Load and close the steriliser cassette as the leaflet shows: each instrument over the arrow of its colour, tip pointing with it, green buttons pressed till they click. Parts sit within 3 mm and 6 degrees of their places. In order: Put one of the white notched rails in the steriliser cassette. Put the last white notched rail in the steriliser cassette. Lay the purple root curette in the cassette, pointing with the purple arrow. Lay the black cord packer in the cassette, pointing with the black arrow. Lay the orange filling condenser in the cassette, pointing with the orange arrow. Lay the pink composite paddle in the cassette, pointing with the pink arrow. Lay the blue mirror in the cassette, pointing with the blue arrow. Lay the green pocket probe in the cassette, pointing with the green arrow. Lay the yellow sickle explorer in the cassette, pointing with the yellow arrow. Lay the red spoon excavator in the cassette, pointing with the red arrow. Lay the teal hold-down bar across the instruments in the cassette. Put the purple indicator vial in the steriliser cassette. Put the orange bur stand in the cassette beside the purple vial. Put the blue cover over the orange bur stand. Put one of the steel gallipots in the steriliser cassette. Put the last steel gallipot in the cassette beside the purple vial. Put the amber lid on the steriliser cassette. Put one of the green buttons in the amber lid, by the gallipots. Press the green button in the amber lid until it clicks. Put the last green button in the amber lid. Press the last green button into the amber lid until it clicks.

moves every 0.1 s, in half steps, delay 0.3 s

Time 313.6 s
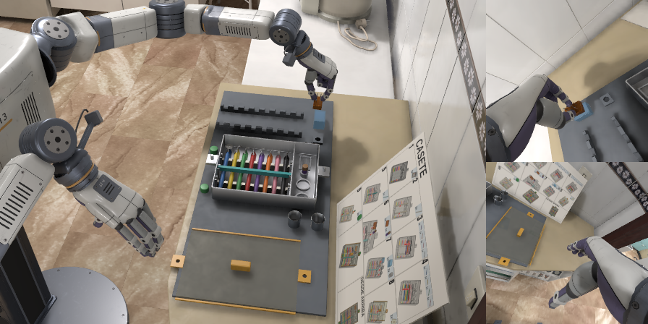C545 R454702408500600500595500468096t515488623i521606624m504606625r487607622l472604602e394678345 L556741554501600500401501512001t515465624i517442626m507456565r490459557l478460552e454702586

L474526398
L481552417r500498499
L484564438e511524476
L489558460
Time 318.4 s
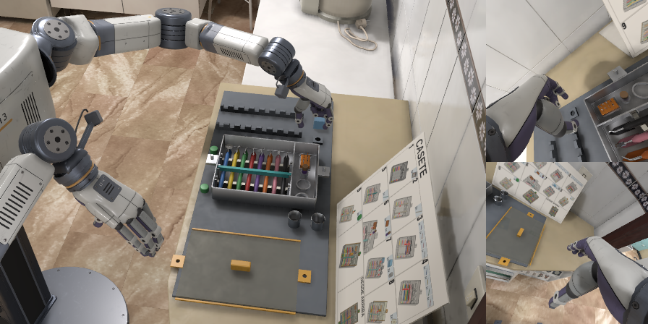C545 R454702408500600500595500468096t515488623i521606624m504606625r487607622l472604602e394678345 L552745534502600501400502510028t515483624i515423625m506457573r491460564l478460558e457705582

L519538559
L512534536
L506520516
hold
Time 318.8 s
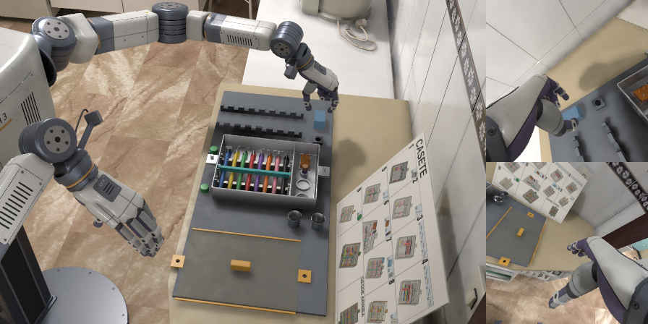C545 R454702408500600500595500468096t515488623i521606624m504606625r487607622l472604602e394678345 L557747552500600500401500512025t515481624i515425625m506457574r491460566l479461559e456704584

hold
L498500499
hold
L500504500
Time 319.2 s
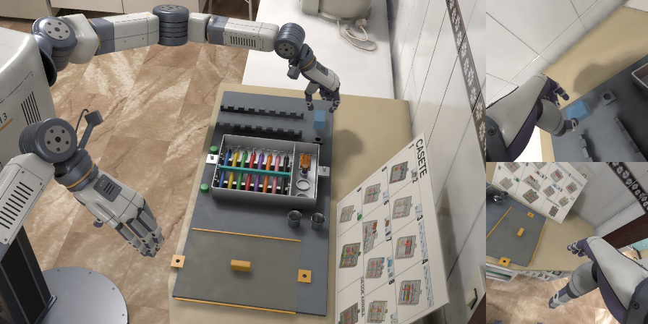C545 R454702408500600500595500468096t515488623i521606624m504606625r487607622l472604602e394678345 L559752558500600500401500512025t515481624i515425625m506457574r491460566l479461560e456705583

L500520500
L498532499
L498532499
L500522500
